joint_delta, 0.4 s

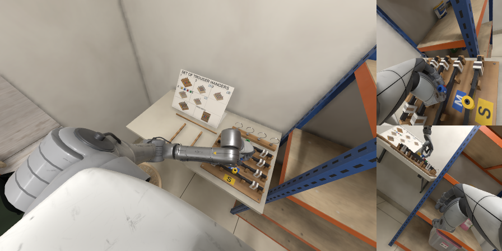R joints -2 59 -116 91 -83 -95 149, 98 -330 811, 49 5 -87, 87 7 50, 26, tips 15 30 134, 25 71 135, 6 72 136, -11 72 131. L joints 26 19 -56 113 16 -75 30, 512 -33 956, -1 -1 -100, -75 66 0, 18, tips 15 -32 134, 26 -65 135, 7 -67 136, -11 -44 69. Torso joints 900. Base. Head 33 51. Camera 116 39 1593, 53 35 -78, 55 -84 0

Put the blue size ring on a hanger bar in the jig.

R500500500500500500500501t500500500 L498502498494502510494498t500499500i500500500m500501500r500500500 B500500500
